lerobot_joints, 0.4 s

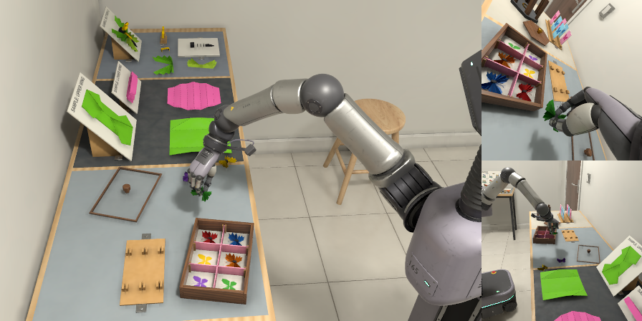R joints 144 28 -46 85 -121 57 64, 446 -466 110, 4 -3 -100, 88 47 2, 0, tips 13 30 104, 13 49 105, 6 37 61, -8 34 54. Torso joints 672. Base. Camera 727 462 982, -30 -72 -62, -93 36 3
{"j1.pos": 143.9, "j2.pos": 28.2, "j3.pos": -45.6, "j4.pos": 85.1, "j5.pos": -121.4, "j6.pos": 57.1, "j7.pos": 64.1, "grip.pos": 0, "thumb_x.pos": 12.6, "thumb_y.pos": 30.1, "thumb_z.pos": 104.4, "index_x.pos": 13.2, "index_y.pos": 49.4, "index_z.pos": 105.1, "middle_x.pos": 5.6, "middle_y.pos": 36.7, "middle_z.pos": 60.6, "ring_x.pos": -8.3, "ring_y.pos": 33.9, "ring_z.pos": 53.7, "t1.pos": 672.3, "forward.pos": 0.0, "left.pos": 0.0, "turn_left.pos": 0.0}

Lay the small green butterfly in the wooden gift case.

{"j1.pos": 157.6, "j2.pos": 17.3, "j3.pos": -39.5, "j4.pos": 114.7, "j5.pos": -94.4, "j6.pos": 31.0, "j7.pos": 51.5, "grip.pos": 0, "thumb_x.pos": 12.7, "thumb_y.pos": 32.2, "thumb_z.pos": 103.8, "index_x.pos": 13.1, "index_y.pos": 47.7, "index_z.pos": 104.6, "middle_x.pos": 5.6, "middle_y.pos": 36.6, "middle_z.pos": 60.4, "ring_x.pos": -8.3, "ring_y.pos": 33.9, "ring_z.pos": 54.2, "t1.pos": 672.0, "forward.pos": -0.1, "left.pos": 0.0, "turn_left.pos": 0.0}
